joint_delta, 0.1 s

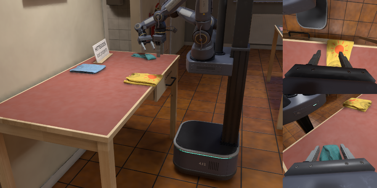R joints 16 69 21 53 -3 96 50, 513 -137 882, -56 55 -62, 71 71 0, 70. L joints 0 0 -15 129 -26 48 2, 297 308 963, 0 0 -100, 0 100 0, 60. Torso joints 524. Base. Camera -140 1847 1364, 32 -87 -38, -94 -34 -2

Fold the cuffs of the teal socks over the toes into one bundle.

R488470490533476462497512
